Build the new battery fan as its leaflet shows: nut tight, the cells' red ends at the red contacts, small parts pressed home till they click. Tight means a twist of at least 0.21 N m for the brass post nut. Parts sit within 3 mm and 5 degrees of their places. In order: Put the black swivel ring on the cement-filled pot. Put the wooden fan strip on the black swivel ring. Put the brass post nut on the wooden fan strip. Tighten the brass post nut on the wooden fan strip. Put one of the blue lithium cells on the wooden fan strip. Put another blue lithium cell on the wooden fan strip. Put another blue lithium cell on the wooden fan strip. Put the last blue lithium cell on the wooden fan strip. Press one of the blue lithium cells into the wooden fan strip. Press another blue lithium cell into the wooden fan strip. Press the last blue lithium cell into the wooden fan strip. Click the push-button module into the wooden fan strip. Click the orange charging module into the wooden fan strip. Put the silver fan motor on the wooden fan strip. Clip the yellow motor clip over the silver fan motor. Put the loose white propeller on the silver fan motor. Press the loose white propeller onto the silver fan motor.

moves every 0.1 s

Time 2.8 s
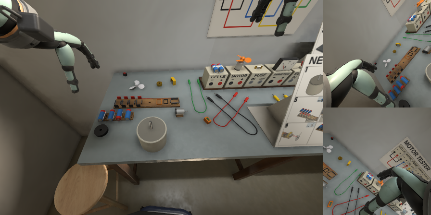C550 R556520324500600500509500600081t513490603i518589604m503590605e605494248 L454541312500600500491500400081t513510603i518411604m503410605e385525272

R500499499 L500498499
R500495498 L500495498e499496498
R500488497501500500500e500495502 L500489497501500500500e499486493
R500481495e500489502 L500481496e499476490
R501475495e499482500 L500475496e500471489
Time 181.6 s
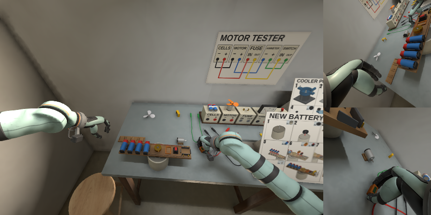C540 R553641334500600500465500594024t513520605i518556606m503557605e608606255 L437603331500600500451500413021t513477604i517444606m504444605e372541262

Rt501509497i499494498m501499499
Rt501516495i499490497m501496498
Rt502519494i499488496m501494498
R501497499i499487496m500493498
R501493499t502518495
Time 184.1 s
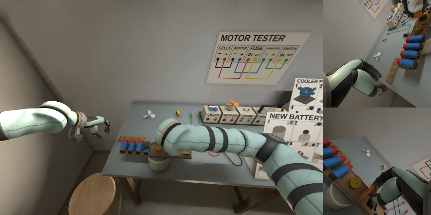C540 R507605320501600501509499600022t512521604i517555605m503556605e578579296 L437603331500600500451500413021t513477604i517444606m504444605e372541262

hold
hold
hold
R500503498
R501508498
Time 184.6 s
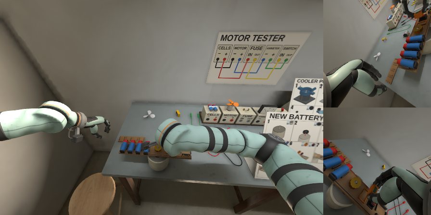C540 R507606320500600500509500600022t512521604i517555605m503556605e577580295 L437603331500600500451500413021t513477604i517444606m504444605e372541262

R502512498
R502514498501501500500
R502511499
R501506499t502519495i501488497
hold
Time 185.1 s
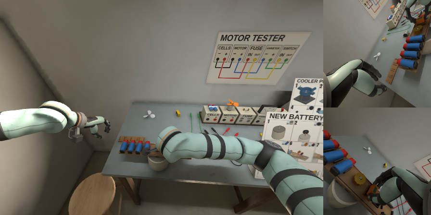C540 R507613320500600501510499600022t512521604i517555605m503556605e578585293 L437603331500600500451500413021t513477604i517444606m504444605e372541262

hold
hold
hold
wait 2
Rt503519494m500493497
hold
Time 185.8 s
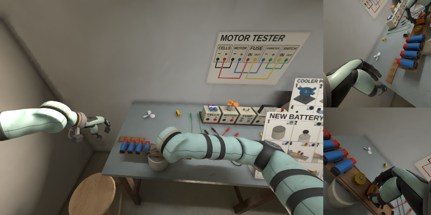C540 R507613320500600501510499600022t512521605i519555605m503556605e578585293 L437603331500600500451500413021t513477604i517444606m504444605e372541262

hold
hold
hold
R502498499
hold
R502499498
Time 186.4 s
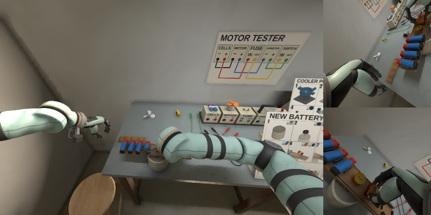C540 R507613320500600501510499600022t513521604i519555606m503556605e578585293 L437603331500600500451500413021t513477604i517444606m504444605e372541262

hold
hold
hold
R501500499500501501500
R501501499
R501502499
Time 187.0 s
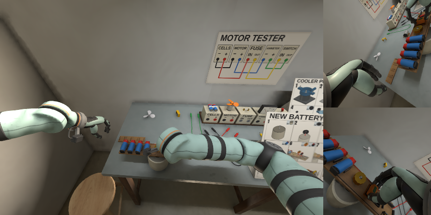C540 R507614320499600501511499599022t513521604i519555606m503556605e578585293 L437603331500600500451500413021t513477604i517444606m504444605e372541262

R501503498
R501503498
hold
hold
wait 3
R501501499t504522492i498485495m500492497
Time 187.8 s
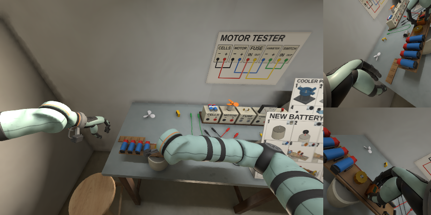C540 R507615320499600501511499599022t513522604i519555606m503556605e579586292 L437603331500600500451500413021t513477604i517444606m504444605e372541262

R501503499t504523491
R501505498i498485494
R501507498t503523492i499484494
R501508499
R501509499t502523493
